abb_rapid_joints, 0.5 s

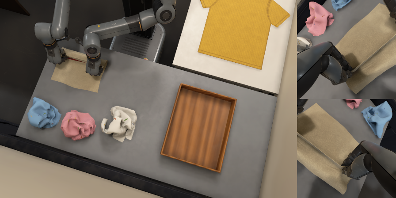R joints 1 12 -15 95 8 -76 11, 478 -226 46, -35 -3 -94, 93 8 -35, 0, tips 15 39 123, 24 49 124, 6 50 126, -13 48 121. L joints 26 11 -59 80 13 -75 59, 481 -39 50, -33 3 -94, -94 7 33, 0, tips 15 -33 122, 23 -43 122, 6 -46 124, -13 -48 121. Torso joints 819. Base. Camera 783 347 1165, -19 -6 -98, -30 95 0
T_ROB_R: MoveAbsJ [0.7,11.8,-15.1,94.6,8.4,-76.0,11.1], vmax, fine, tool0;
T_ROB_R: g_MoveTo 0.0;
T_ROB_R: Set_thumb [15.3,39.2,123.2];
T_ROB_R: Set_index [23.6,49.1,124.5];
T_ROB_R: Set_middle [5.6,49.9,125.9];
T_ROB_R: Set_ring [-12.6,47.9,121.3];
T_ROB_L: MoveAbsJ [26.5,10.6,-59.2,80.5,12.5,-75.3,59.3], vmax, fine, tool0;
T_ROB_L: g_MoveTo 0.0;
T_ROB_L: Set_thumb [15.1,-32.9,121.9];
T_ROB_L: Set_index [23.1,-43.0,122.2];
T_ROB_L: Set_middle [5.6,-46.2,124.3];
T_ROB_L: Set_ring [-12.6,-47.7,121.1];
Set_torso [819.3];
Set_base [0.0,0.0,0.0];

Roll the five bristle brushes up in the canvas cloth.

T_ROB_R: g_MoveTo 0.5;
T_ROB_R: Set_thumb [20.1,64.6,111.5];
T_ROB_R: Set_index [22.7,32.3,116.5];
T_ROB_R: Set_middle [5.6,39.1,120.0];
T_ROB_R: Set_ring [-12.2,47.8,121.2];
T_ROB_L: Set_thumb [19.3,-52.0,114.9];
T_ROB_L: Set_index [22.5,-32.7,117.2];
T_ROB_L: Set_middle [5.6,-40.1,121.0];
T_ROB_L: Set_ring [-13.1,-47.6,121.2];
Set_base [0.2,0.0,0.0];
